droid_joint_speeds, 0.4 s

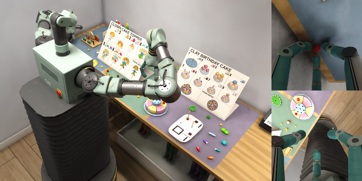R joints 130 68 -98 124 -110 133 8, 331 -328 1111, 0 0 -100, -100 -5 0, 53, tips 0 -35 147, 30 17 147, -30 18 146. L joints 85 64 -111 53 -112 79 -116, 477 672 803, 0 22 -97, 7 -97 -22, 26, tips 0 21 147, 18 -10 147, -18 -11 146. Torso joints 331. Base. Camera -529 -994 2018, 54 49 -68, 70 -71 4

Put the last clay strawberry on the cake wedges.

[0.00, 0.00, 0.00, 0.00, 0.00, 0.00, 0.00, 0.63, 0.000, 0.000, 0.000, 0.000, 0.000, 0.000, 0.000, 0.000, 0.000, -0.01, -0.01, 0.00, -0.01, 0.01, 0.00, -0.01, 0.86, 0.000, -0.009, -0.004, -0.014, 0.007, -0.006, 0.008, 0.007, -0.004, 0.000, 0.000, 0.000, 0.000]
